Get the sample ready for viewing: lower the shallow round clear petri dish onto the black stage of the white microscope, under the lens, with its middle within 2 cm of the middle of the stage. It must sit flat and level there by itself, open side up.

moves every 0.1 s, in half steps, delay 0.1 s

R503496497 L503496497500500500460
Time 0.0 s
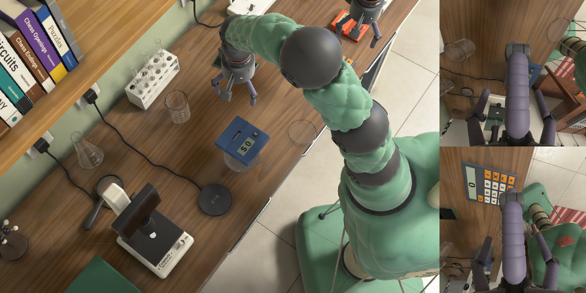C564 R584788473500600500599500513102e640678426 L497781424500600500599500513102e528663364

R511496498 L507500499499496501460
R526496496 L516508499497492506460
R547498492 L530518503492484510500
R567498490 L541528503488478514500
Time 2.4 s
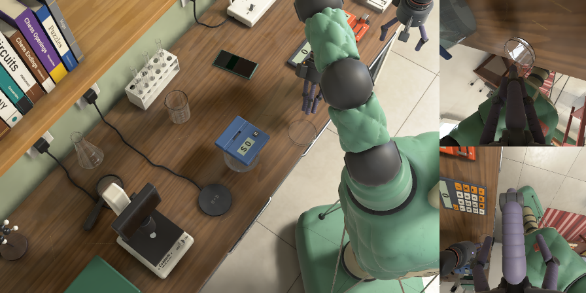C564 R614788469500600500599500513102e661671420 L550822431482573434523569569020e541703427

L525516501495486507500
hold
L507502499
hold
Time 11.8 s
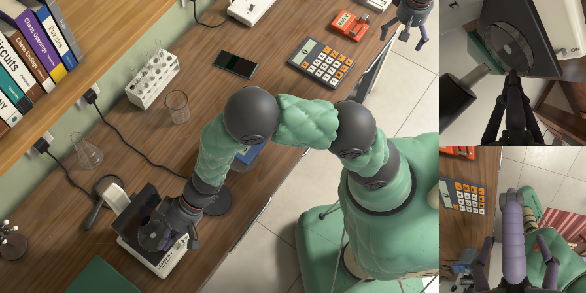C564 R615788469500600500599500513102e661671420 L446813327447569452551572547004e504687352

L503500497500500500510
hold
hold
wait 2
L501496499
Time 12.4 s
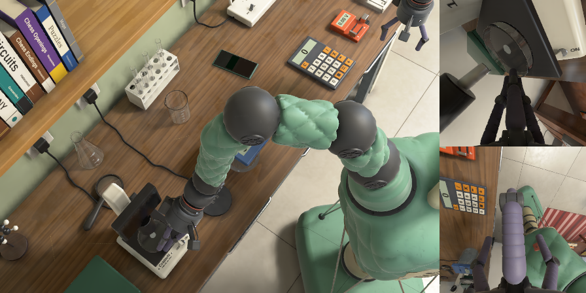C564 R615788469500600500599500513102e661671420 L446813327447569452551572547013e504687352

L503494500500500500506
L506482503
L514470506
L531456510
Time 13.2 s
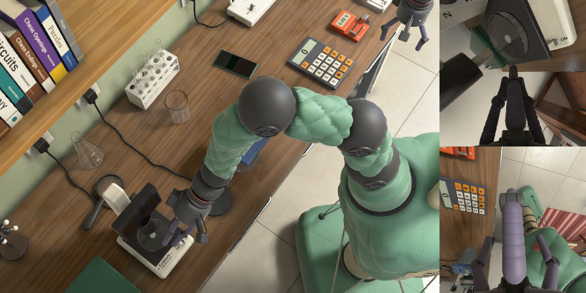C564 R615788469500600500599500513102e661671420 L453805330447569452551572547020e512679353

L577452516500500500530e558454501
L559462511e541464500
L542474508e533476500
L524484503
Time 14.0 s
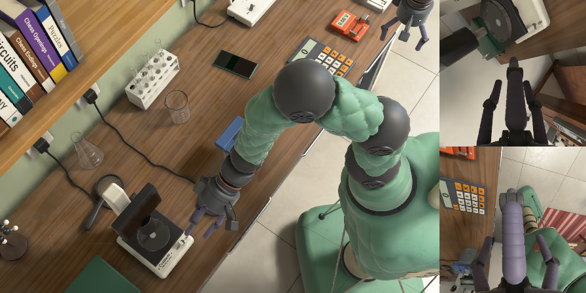C564 R615788469500600500599500513102e661671420 L469795333447569452551572547050e524669353

hold
hold
hold
hold
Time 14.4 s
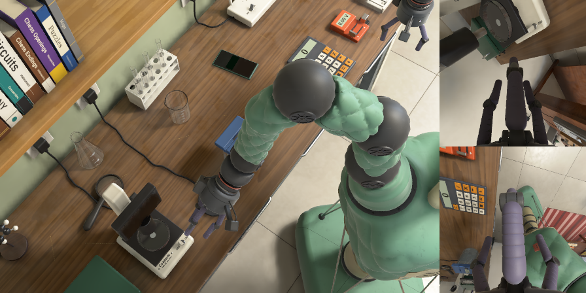C564 R615788469500600500599500513102e661671420 L469795333447569452551572547050e525669353

hold
hold
hold
hold
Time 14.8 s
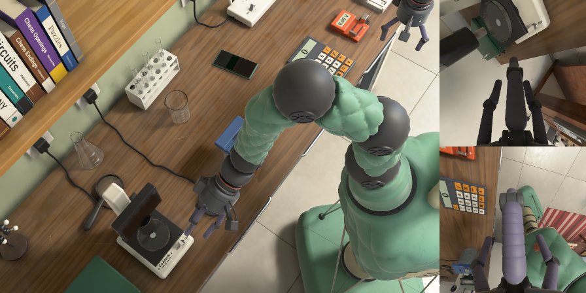C564 R615788469500600500599500513102e661671420 L469795333447569452551572547050e525669353

done
